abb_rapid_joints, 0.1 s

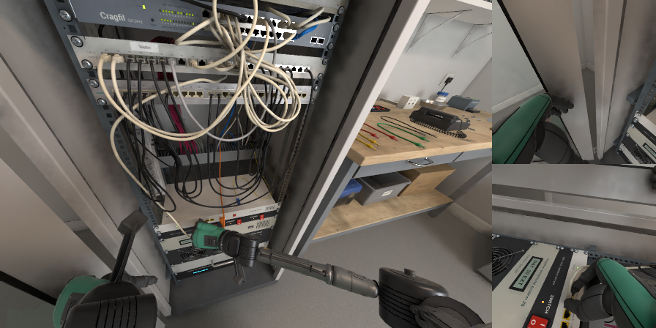R joints 42 38 -63 100 -7 -14 -16, 570 -16 624, 86 6 -51, 0 99 11, 0, tips 16 36 125, 16 57 127, 6 45 62, -10 43 56, -22 41 51. L joints 7 1 -38 143 126 115 -89, 394 145 769, 41 -12 -90, -22 -97 3, 96, tips 15 12 123, 21 -106 124, 4 -106 125, -13 -107 122, -28 -104 102. Torso joints 124. Camera 219 -28 1169, 75 -28 -60, -28 -96 9
T_ROB_R: MoveAbsJ [41.8,37.7,-63.1,99.6,-6.9,-14.3,-15.6], vmax, fine, tool0;
T_ROB_R: g_MoveTo 0.0;
T_ROB_R: Set_thumb [15.6,36.3,125.3];
T_ROB_R: Set_index [15.9,57.0,126.8];
T_ROB_R: Set_middle [6.4,44.9,62.5];
T_ROB_R: Set_ring [-9.7,43.4,56.3];
T_ROB_R: Set_little [-21.6,41.4,51.1];
T_ROB_L: MoveAbsJ [6.9,1.5,-37.9,143.2,125.7,115.3,-89.5], vmax, fine, tool0;
T_ROB_L: g_MoveTo 96.0;
T_ROB_L: Set_thumb [15.1,12.0,123.1];
T_ROB_L: Set_index [21.1,-105.6,124.2];
T_ROB_L: Set_middle [3.9,-106.2,125.3];
T_ROB_L: Set_ring [-12.6,-106.9,121.5];
T_ROB_L: Set_little [-28.1,-104.4,102.2];
Set_torso [124.4];

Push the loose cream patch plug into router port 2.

T_ROB_R: MoveAbsJ [42.8,37.2,-63.4,98.4,-6.5,-13.8,-15.7], vmax, fine, tool0;
T_ROB_R: Set_thumb [20.6,81.3,99.3];
T_ROB_R: Set_index [25.9,12.0,97.8];
T_ROB_R: Set_middle [6.3,44.9,62.3];
T_ROB_R: Set_ring [-9.8,43.7,56.1];
T_ROB_R: Set_little [-21.1,40.7,51.0];
T_ROB_L: MoveAbsJ [6.9,1.4,-37.8,143.1,125.8,115.2,-89.5], vmax, fine, tool0;
